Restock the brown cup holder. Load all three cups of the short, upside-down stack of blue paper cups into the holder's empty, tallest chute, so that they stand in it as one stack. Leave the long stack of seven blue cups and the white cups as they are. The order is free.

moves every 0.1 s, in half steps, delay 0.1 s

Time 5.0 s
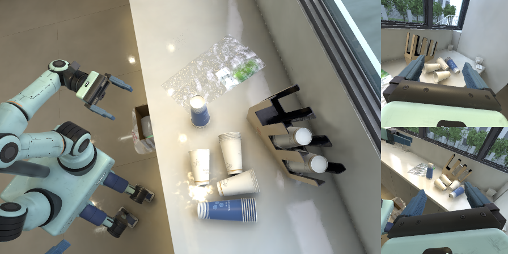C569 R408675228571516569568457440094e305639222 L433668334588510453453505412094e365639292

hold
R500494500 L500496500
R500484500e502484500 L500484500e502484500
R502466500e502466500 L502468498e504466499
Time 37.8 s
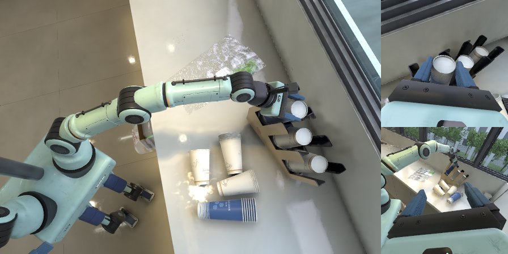C569 R408655228571515569568457440094e306619222 L568685330579561496476526406056e447657326

L498498502498502498500
L495496503498504498500
L491494506497506495500
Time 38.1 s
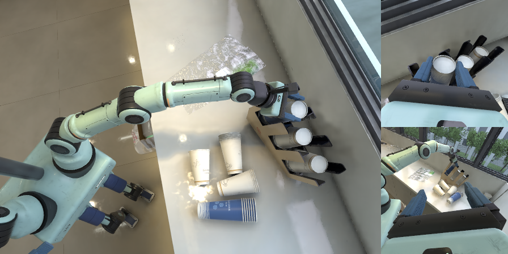C569 R408655228571515569568457440094e306619222 L568685330580560496476526407056e447656327

L489494506497506495500
L486492507497508493500
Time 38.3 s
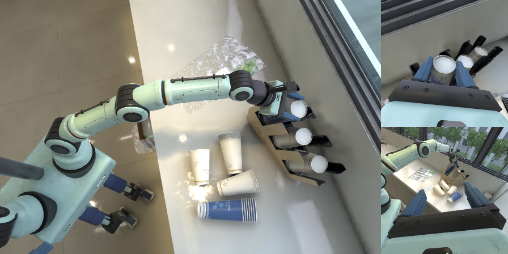C569 R408655228571515569568457440094e306619222 L567684330580559494474525407056e445654328

L485492505497508493500
L482494507495510493500
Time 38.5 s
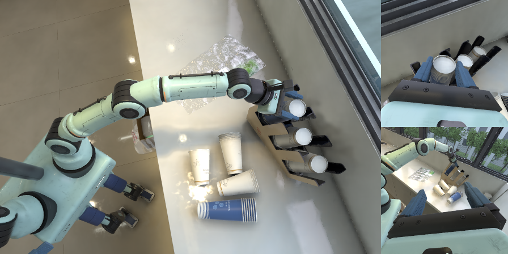C569 R408655228571515569568457440094e306619222 L566684331581558492473525407056e443651330

L482494507495510493500
L482496509495510493500
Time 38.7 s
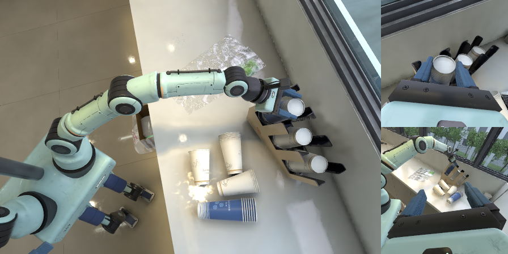C569 R408655228571515569568457440094e306619222 L565683331582556489471524408056e441649333

L482494509495510493500
L484496507493508493500e479488541
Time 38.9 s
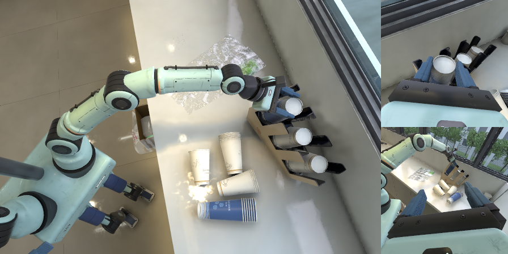C569 R408655228571515569568457440094e306619222 L563683332583554486469524408056e440647335

L486496507495508493500e482492537
L491498504
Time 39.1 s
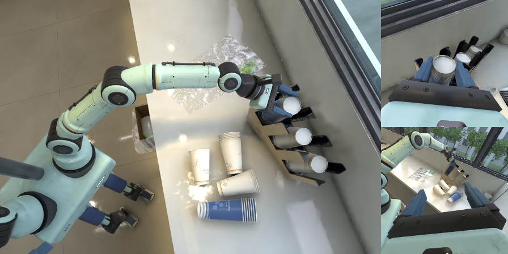C569 R408655228571515569568457440094e306619222 L562683332584552483467523408056e438646338

L495498503498504498500
hold
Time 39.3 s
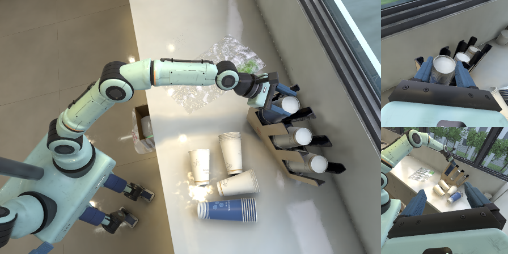C569 R408655228571515569568457440094e306619222 L561682333584551481466523409055e437646340

L500500500
hold
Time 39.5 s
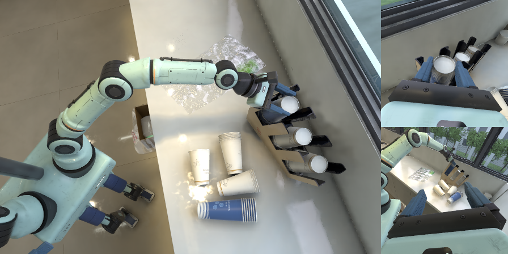C569 R408655228571515569568457440094e306619222 L561682333584550481465523409054e437646340

hold
L498508502
L497518504500504502500
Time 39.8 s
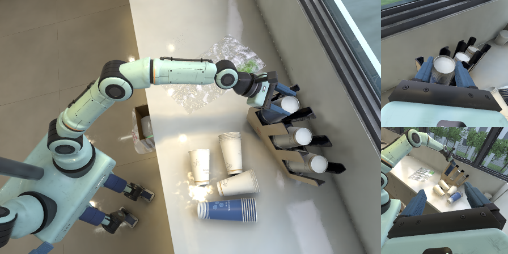C569 R408655228571515569568457440094e306619222 L561682333584550481465523409054e437646340

L497524505499506504500
L499526504499506504500
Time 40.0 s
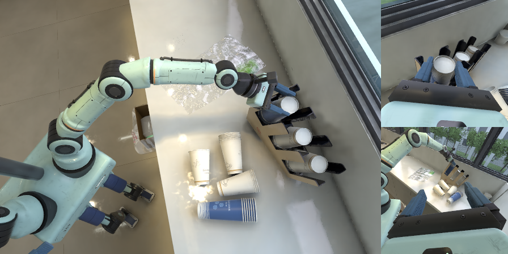C569 R408655228571515569568457440094e306619222 L561684333584551480464522409054e437647341

L500524502499506504500
L500520498501506504500
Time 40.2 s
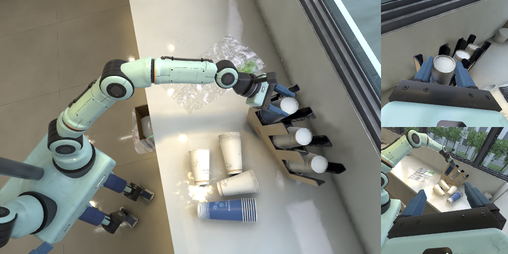C569 R408655228571515569568457440094e306619222 L561686333583552478463522410055e438648342

L502516498501506504500
L503514496503506505500
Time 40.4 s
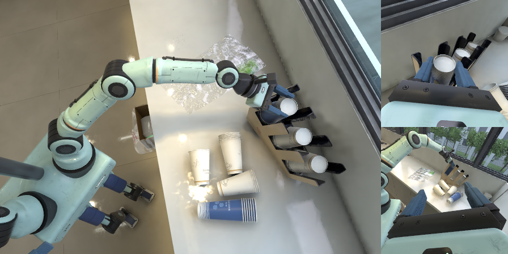C569 R408655228571515569568457440094e306619222 L561687333582552477461521411055e439649342

L503514496501504504500
L503514496501504504500
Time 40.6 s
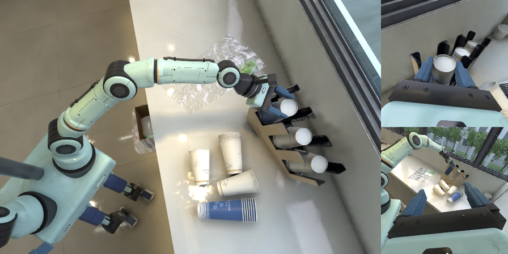C569 R408655228571515569568457440094e306619222 L561688333581553476459522411055e439650342

L502512498501504504500
L500512498
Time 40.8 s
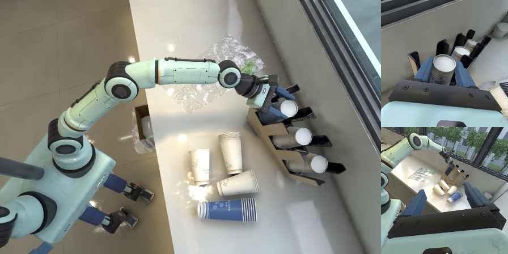C569 R408655228571515569568457440094e306619222 L561689333580554475458521412055e440651342

hold
L500508500
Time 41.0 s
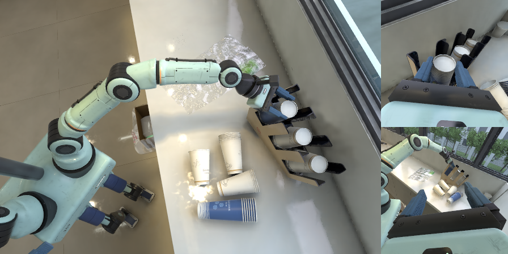C569 R408655228571515569568457440094e306619222 L561690333580555474457521412055e440652342

hold
hold
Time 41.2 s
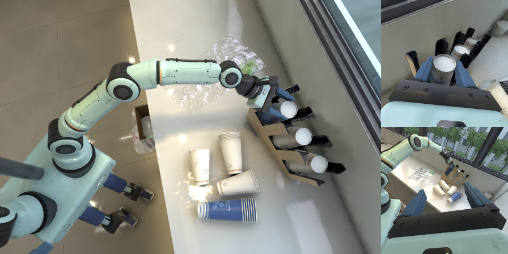C569 R408655228571515569568457440094e306619222 L561690332579555474457521412055e440652342

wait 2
L500502500502500500504
hold
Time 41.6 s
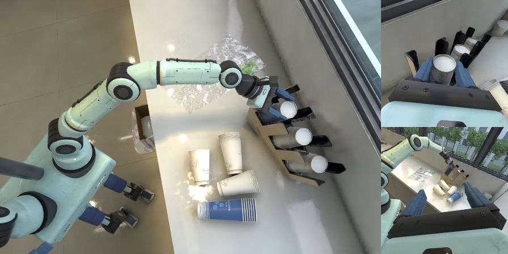C569 R408655228571515569568457440094e306619222 L561690333579555474457521412055e440652342

hold
L500498500500500500500
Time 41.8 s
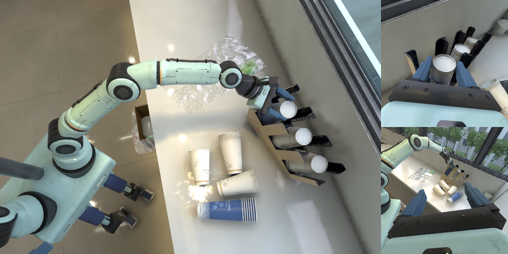C569 R408655228571515569568457440094e306619222 L561691333579556475457522413059e440652342

hold
hold
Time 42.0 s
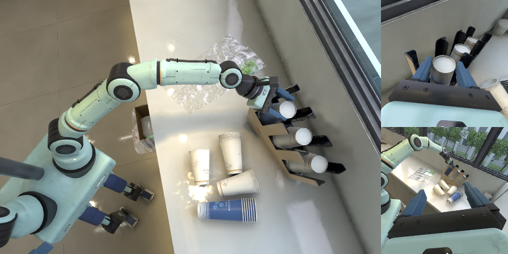C569 R408655228571515569568457440094e306619222 L561691333579556475457522413059e440652342

L502500500500500500505
hold
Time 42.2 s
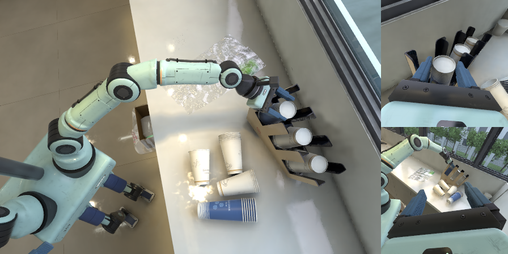C569 R408655228571515569568457440094e306619222 L561691333579556475457522412064e440652342

hold
hold
